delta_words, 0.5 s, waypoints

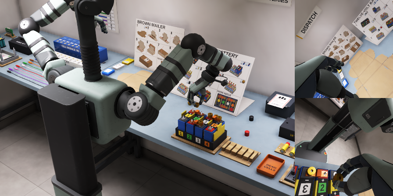R 168 899 1496, 0 100 1, -98 0 -19, 14, tips 12 25 104, 20 50 105, 5 53 105, -8 36 47. L -278 687 1843, 0 100 0, -63 0 -78, 81, tips 13 10 103, 18 -89 104, 3 -89 105, -11 -90 102. Base. Camera 1087, -3 50 87, 100 6 0

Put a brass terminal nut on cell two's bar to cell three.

R left 21 down 26 near 14 ccw 48 close 14t501509497i499496499m500495498r499501500 L left 2 away 1 tipaway 0 B500500500
